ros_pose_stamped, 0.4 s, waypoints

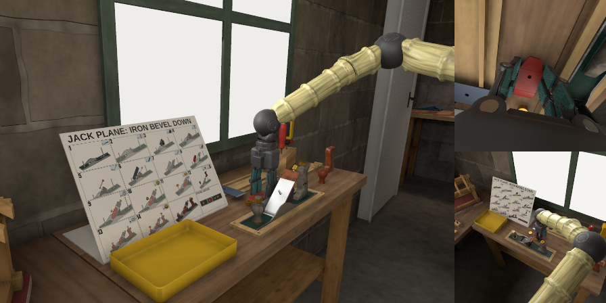R 828 -386 19, 0 -1 -100, -87 50 0, 44. Base. Camera 773 659 426, 17 -95 -26, -98 -18 3
pose: {position: {x: 0.8281, y: -0.3860, z: 0.0190}, orientation: {x: 0.501, y: -0.865, z: 0.002, w: 0.003}}
gripper: {position: 0.0435}
base: {forward: 0.0000, left: 0.0000, turn_left: 0.000}

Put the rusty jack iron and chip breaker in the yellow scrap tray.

pose: {position: {x: 0.8277, y: -0.3868, z: 0.0142}, orientation: {x: 0.502, y: -0.865, z: -0.004, w: 0.005}}
gripper: {position: 0.0557}
